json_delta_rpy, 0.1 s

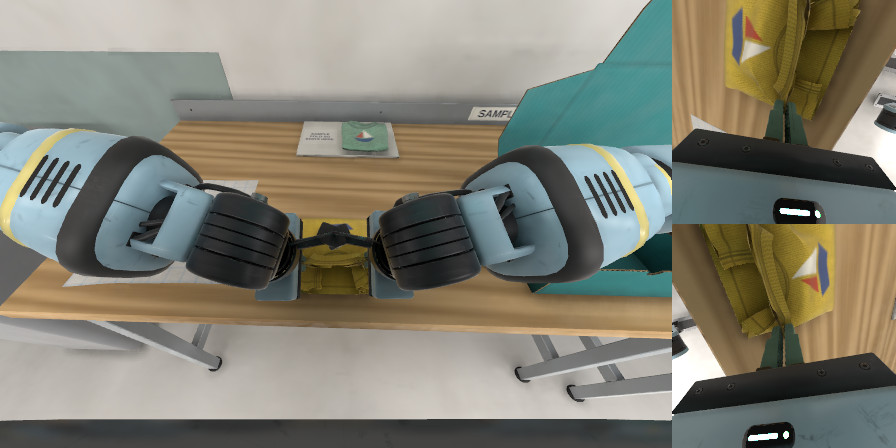R 437 -62 52, 46 8 -89, 89 0 46, 5. L 432 66 48, 42 -9 -90, -91 0 -43, 5. Base. Head 0 50. Camera 221 0 405, 64 0 -76, 0 -100 0

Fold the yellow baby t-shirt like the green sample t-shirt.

{"right": {"position": {"x": 6.9, "y": 0.3, "z": -0.1}, "grip": 0.07}, "left": {"position": {"x": 6.7, "y": -0.3, "z": -0.4}, "grip": 0.06}, "base": {"forward": -6.9, "left": 0.0, "turn_left": 0.0}}
